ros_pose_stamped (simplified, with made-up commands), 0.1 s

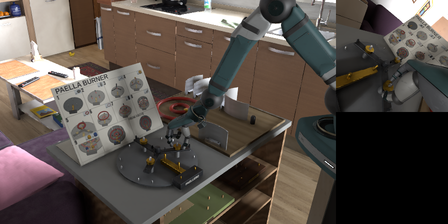R 493 -273 62, 0 0 -100, 83 -56 0, 18, tips 17 24 124, 15 71 125, 6 44 71. Base. Camera 778 742 751, -21 -86 -46, -97 23 1
pose: {position: {x: 0.4932, y: -0.2728, z: 0.0622}, orientation: {x: -0.884, y: -0.468, z: -0.001, w: 0.001}}
gripper: {position: 0.0182}
thumb: {thumb_x: 0.0166, thumb_y: 0.0242, thumb_z: 0.1241}
index: {index_x: 0.0147, index_y: 0.0707, index_z: 0.1250}
middle: {middle_x: 0.0061, middle_y: 0.0441, middle_z: 0.0706}
base: {forward: 0.0000, left: 0.0000, turn_left: 0.000}

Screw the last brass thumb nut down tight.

pose: {position: {x: 0.4933, y: -0.2732, z: 0.0623}, orientation: {x: -0.884, y: -0.468, z: -0.001, w: 0.001}}
gripper: {position: 0.0159}
thumb: {thumb_x: 0.0029, thumb_y: 0.0268, thumb_z: 0.1241}
index: {index_x: 0.0280, index_y: 0.0676, index_z: 0.1251}
middle: {middle_x: 0.0060, middle_y: 0.0441, middle_z: 0.0700}
